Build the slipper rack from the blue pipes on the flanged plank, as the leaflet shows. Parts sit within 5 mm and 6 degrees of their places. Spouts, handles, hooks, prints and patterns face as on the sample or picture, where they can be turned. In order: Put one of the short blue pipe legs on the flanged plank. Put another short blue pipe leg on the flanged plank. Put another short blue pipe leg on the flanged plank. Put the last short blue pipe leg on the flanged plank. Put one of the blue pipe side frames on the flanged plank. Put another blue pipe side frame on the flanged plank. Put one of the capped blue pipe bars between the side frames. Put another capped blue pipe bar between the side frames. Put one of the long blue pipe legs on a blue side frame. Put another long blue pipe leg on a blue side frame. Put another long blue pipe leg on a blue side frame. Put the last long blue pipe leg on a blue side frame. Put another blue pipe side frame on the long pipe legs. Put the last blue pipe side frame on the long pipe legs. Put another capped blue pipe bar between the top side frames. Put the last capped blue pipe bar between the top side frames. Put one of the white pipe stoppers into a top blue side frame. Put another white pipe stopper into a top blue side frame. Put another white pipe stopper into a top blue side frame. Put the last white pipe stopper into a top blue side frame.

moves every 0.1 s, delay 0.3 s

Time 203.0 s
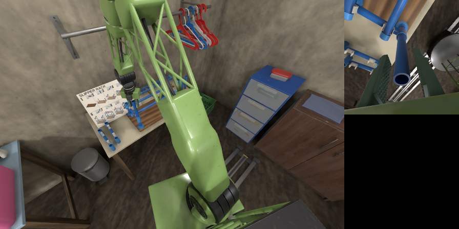C549 R442665405500600500600500492039e478503358

R501499505
R502499513
R502501525501500500500
R504505537
R507507547
R510508553501500500500
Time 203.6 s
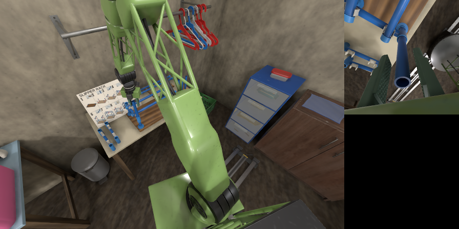C549 R442665408500600500600500492039e479504359

R513507554
R516507553502500500500
R520506552502500499500
R523506550502500499500
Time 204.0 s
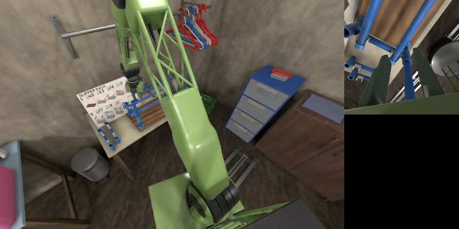C549 R445667427500600501600500492039e481510370

R528505547503500500500
R532505545
R537503541503500500500
R540504538503500500500
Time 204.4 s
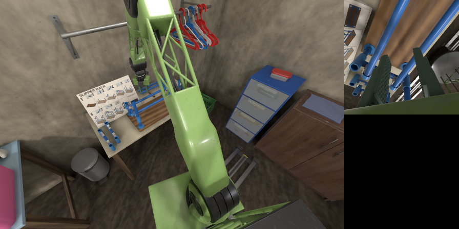C549 R453670450501600502600499492039e487518382

R543503536504500500500
R544503536504500499500
R543504535504500499500
R542504535503501500500
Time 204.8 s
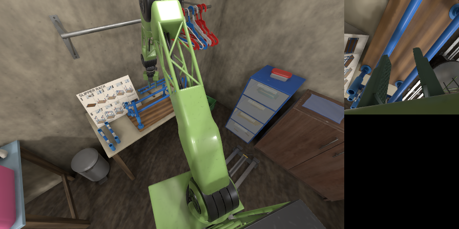C549 R469672468501600506600500492039e496523392

R541504537504500500500
R541505539505500499500
R540506540505500499500
R539506541505500500500
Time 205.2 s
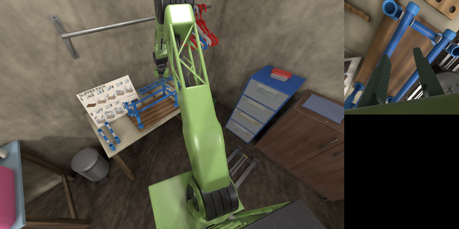C549 R488673484501599511600500492039e508527400

R537506541505500500500
R535507540505500499500
R532508538505500499500
R527508531505500499500
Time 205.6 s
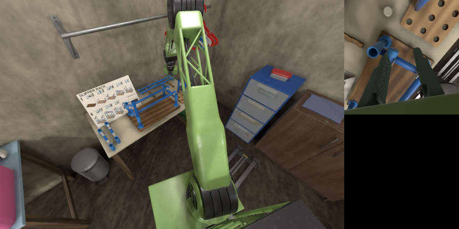C549 R505676501501598517600500492039e519533408

R518507521
R509505512502500500500
R503503505
R501500501
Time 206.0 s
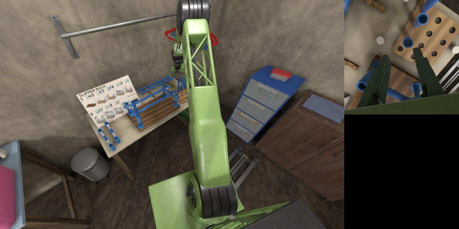C549 R519679517502597524600500492039e527542415

hold
hold
R500505500
R500511500
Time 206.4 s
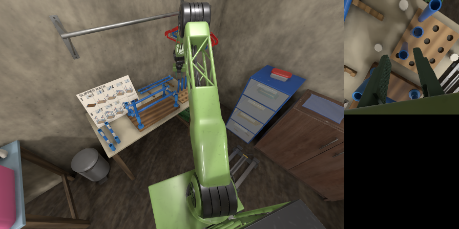C549 R521680520502597526600500492039e528544417

R501521500
R501529500
R500533500
R500531500
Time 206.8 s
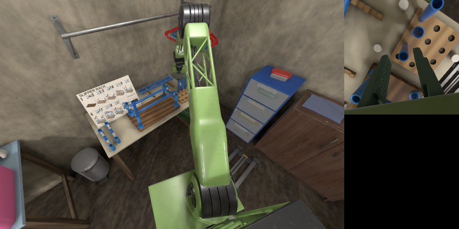C549 R521684520502597526600500492039e528545418

R500523499501500500500
R500515500
R500506500
R500503500
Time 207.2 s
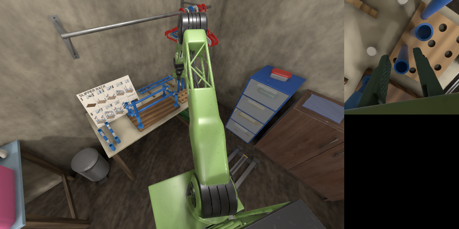C549 R521697520502597526600500492039e528553423

R500501499500500500462
hold
R500500500
hold
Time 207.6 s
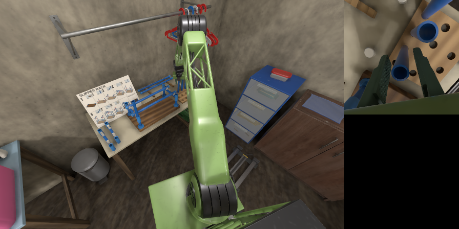C549 R521700520502596526600500492038e528555424

hold
hold
hold
hold
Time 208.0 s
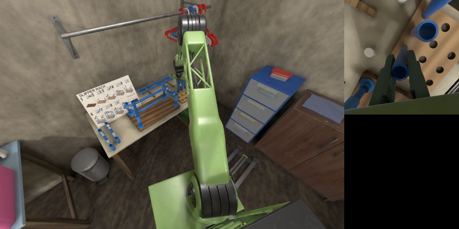C549 R521700520502596526600500492019e528555424

hold
R500499500
R500498500
R500494500
R500488500
R500480500
R499473500
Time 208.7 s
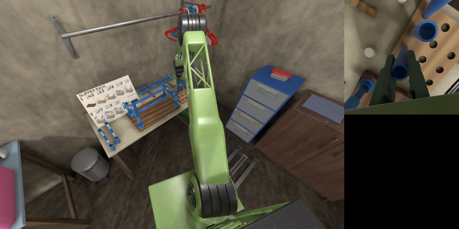C549 R521699520502596526600500492018e528555424

R496464498
R490458495
R480457491
R471460487
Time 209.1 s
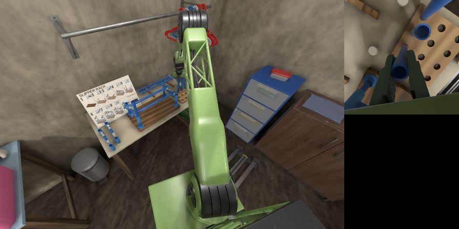C549 R521691520502596526600500492018e528550421

R465464484
R463465483
R462467483
R462469484
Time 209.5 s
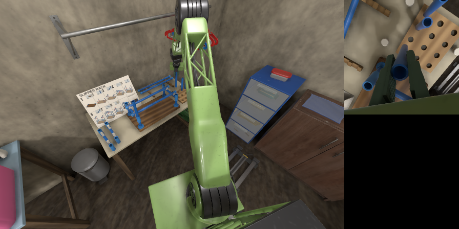C549 R513674516502596526600500492018e524538412

R463477483
R465488482
R475497486
R486502492
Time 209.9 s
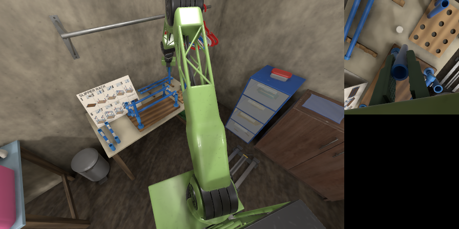C549 R497659509502596527600500492018e515528402

R495503497
hold
hold
R500500500
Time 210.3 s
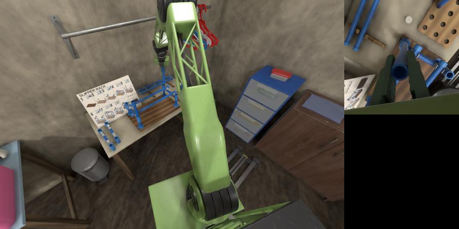C549 R486656503502596527600500492018e509525398

R500501500
R499504500
R499507500
R500509500
R500508500
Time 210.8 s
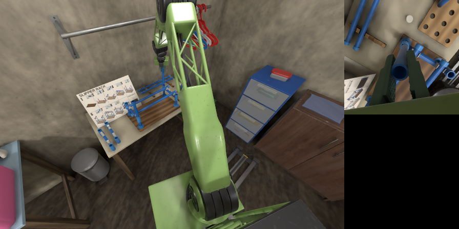C549 R486657503502596526600500492018e508525398

R500510500
R500512500
R500516500
R500519500
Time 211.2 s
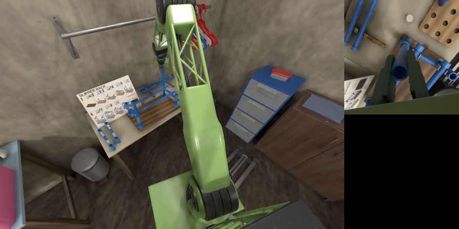C549 R485660503502596526600500492018e508526399

R500521500
R500520500
R500516500
hold
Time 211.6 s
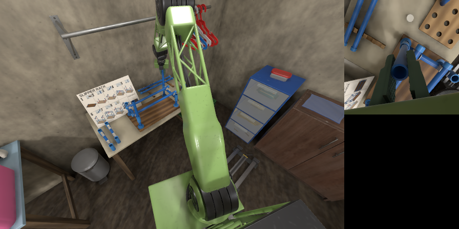C549 R485663503502596527600500492018e507528401

R500510501
R500506501
R500503500
R500500500
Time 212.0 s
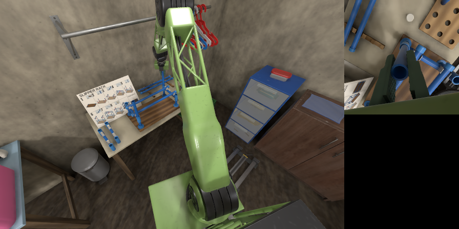C549 R485665503502596527600500492018e507529402

R500499500
hold
hold
R500499500500500500520
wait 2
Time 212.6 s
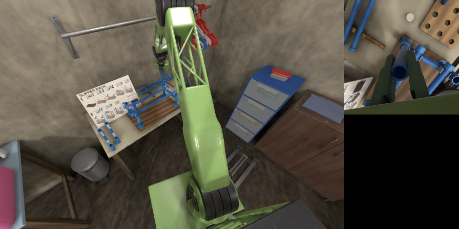C549 R485665503502596526600500492018e507529401

hold
hold
hold
R500498500
